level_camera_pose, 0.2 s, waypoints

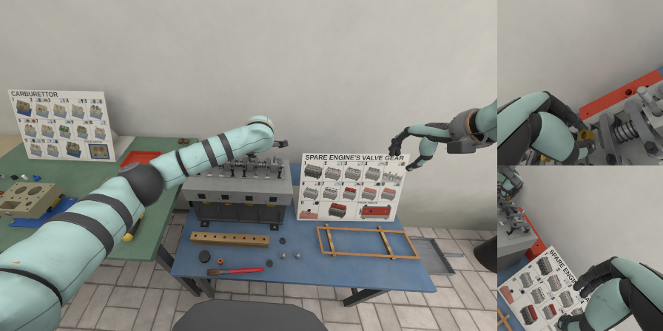R 350 302 311, 0 100 0, -15 0 99, 36, tips 12 15 104, 18 64 106, 3 63 105. L 4 460 479, 0 100 0, 32 0 -95, 2, tips 12 -29 103, 14 -51 104, 5 -37 58. Base. Head 3 43. Camera 1469, 0 72 70, 100 1 0
R588575328500600500485500599036t500500500i500500500m500500500 L501615370500600500532500405002t500500500i500500500m500500500 B500500500 E500500

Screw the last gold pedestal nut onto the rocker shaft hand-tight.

R587575328500600500485500599036i500499500m500499500 L501615370500600500486500401000t503484494i502515494m500500498 E500501
